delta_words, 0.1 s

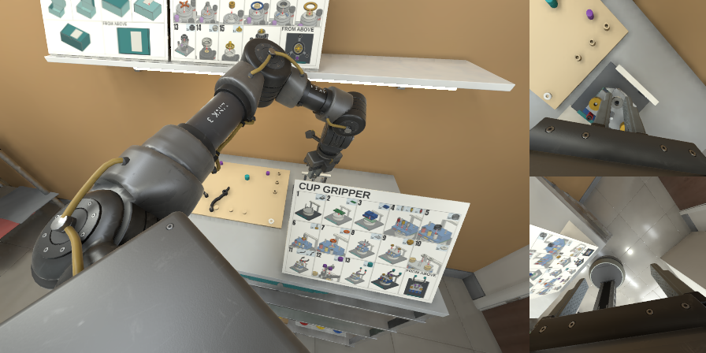R 538 262 66, 0 100 0, 72 0 -69, 110. L 183 498 528, -9 97 24, 94 0 35, 21. Base. Head 44 44. Camera 638, 0 70 72, 100 0 0

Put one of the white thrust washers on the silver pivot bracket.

R right 0 L down 5 close 21 B500500500
